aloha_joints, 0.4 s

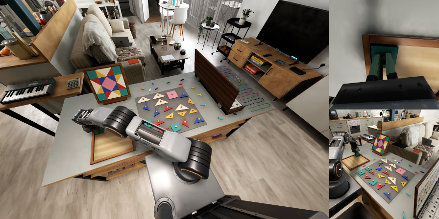R joints -49 67 54 -6 52 39, 486 465 38, 14 4 -99, 22 -97 0, 12. Torso joints 518. Base. Camera 9 142 736, 55 -20 -81, -34 -94 0
[-0.853, 1.174, 0.950, -0.105, 0.899, 0.689, 0.12, 0.518, 0.000, 0.000, 0.000]

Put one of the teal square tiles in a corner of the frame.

[-0.853, 1.185, 0.938, -0.105, 0.900, 0.689, 0.00, 0.518, 0.000, 0.000, 0.000]
